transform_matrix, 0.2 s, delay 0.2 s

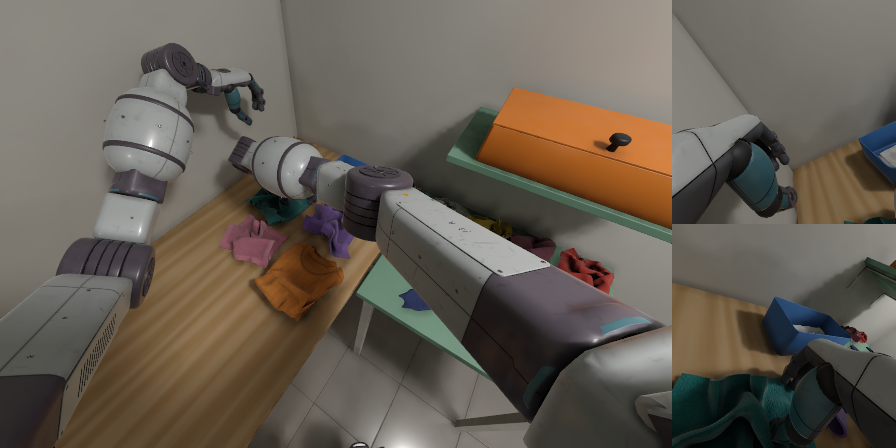R 821 45 22, 0 -2 -100, 8 -100 2, 57, tips 21 19 153, 30 97 154, 6 97 154. L 946 150 287, 23 -20 -95, -79 54 -30, 37, tips 21 -29 153, 30 -87 154, 6 -87 154. Base. Head -7 51. Camera 154 -9 695, 62 -8 -78, -12 -99 0
right matrix: 0.997 0.077 -0.001 0.821 0.077 -0.997 -0.022 0.045 -0.002 0.022 -1.000 0.022; gripper: 0.057; thumb: 0.021 0.019 0.153; index: 0.030 0.097 0.154; middle: 0.006 0.097 0.154
left matrix: -0.576 -0.786 0.226 0.946 -0.817 0.541 -0.200 0.150 0.035 -0.300 -0.953 0.287; gripper: 0.037; thumb: 0.021 -0.029 0.153; index: 0.030 -0.087 0.154; middle: 0.006 -0.087 0.154
base: 0.000 0.000 0.000
head: -0.122 0.894

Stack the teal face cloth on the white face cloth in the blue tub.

right matrix: 0.997 0.078 -0.002 0.821 0.078 -0.997 -0.026 0.046 -0.004 0.026 -1.000 0.019; gripper: 0.050; thumb: 0.021 0.024 0.153; index: 0.030 0.093 0.154; middle: 0.006 0.092 0.154
left matrix: -0.576 -0.786 0.225 0.947 -0.817 0.541 -0.200 0.149 0.036 -0.299 -0.954 0.286
